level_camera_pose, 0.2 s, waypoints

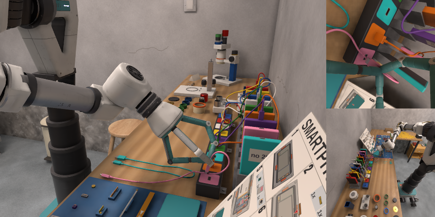R 124 338 489, 73 66 -18, 62 -75 -25, 0, tips 0 -5 163, 6 2 168, -7 2 167. Base. Camera 409, 0 36 93, 100 1 0
R531584372573566482562425475000t500500500i500500500m500500500 B500500500

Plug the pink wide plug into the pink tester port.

Rt500505498i487495492m512495492
